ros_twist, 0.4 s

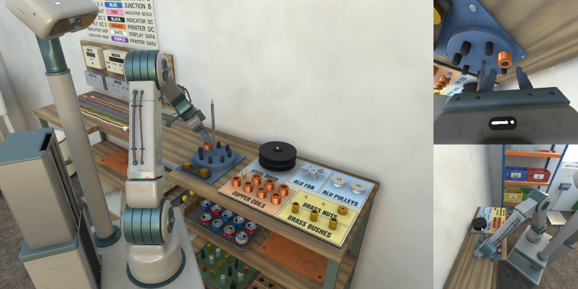R 336 448 83, 50 -3 -86, 4 100 -1, 45. Base. Camera 78 -622 668, 23 84 -49, 96 -29 -4

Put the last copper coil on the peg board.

twist: {linear: {x: 0.000, y: -0.002, z: -0.020}, angular: {x: 0.02, y: 0.00, z: 0.00}}
gripper: {position: 0.045}
cmd_vel: {linear: {x: 0.000, y: 0.000}, angular: {z: 0.000}}
